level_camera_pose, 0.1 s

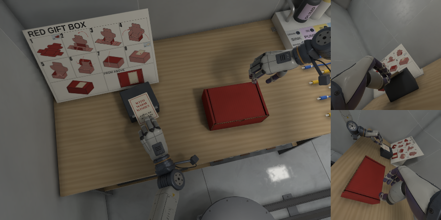R 335 752 411, -8 100 1, -100 -8 0, 34, tips 15 22 125, 21 71 125, 4 71 125, -12 72 122, -28 74 109. L -55 837 291, -37 42 83, 17 91 -39, 0, tips 15 -41 124, 24 -51 125, 6 -52 125, -10 -41 57, -21 -40 52. Base. Camera 921, 0 93 37, 100 0 0
R584688353492600501400492500034t500500500i500500500m500500500r500500500l500500500 L486709323463542583517591461000t500500500i500500500m500500500r500500500l500500500 B500500500

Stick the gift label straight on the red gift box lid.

Rt500500499 L488697319463542583517591461000t502486495i498508497m499508496r500499499
